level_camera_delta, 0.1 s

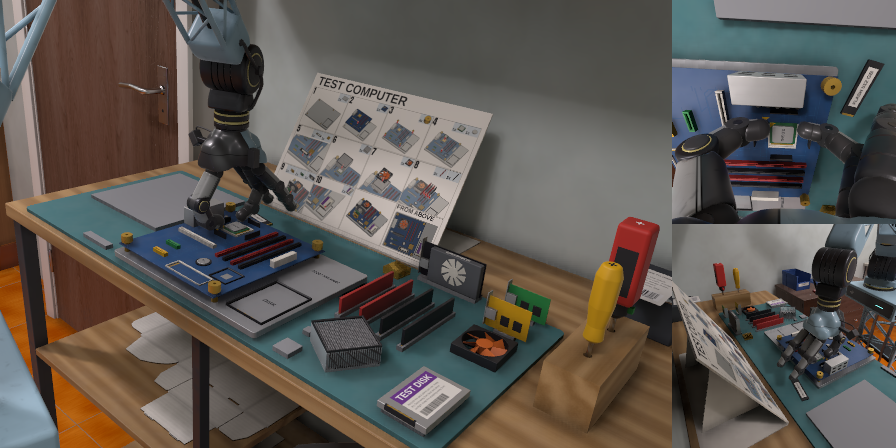R -156 469 1083, 0 100 0, 66 0 75, 33, tips 0 -30 158, 30 122 159, 0 27 160, -30 125 157. Base. Camera 514, 3 39 92, 100 -8 0

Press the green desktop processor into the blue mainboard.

R500501500500500500491t500505501i500502498m500496500r500500500 B500500500
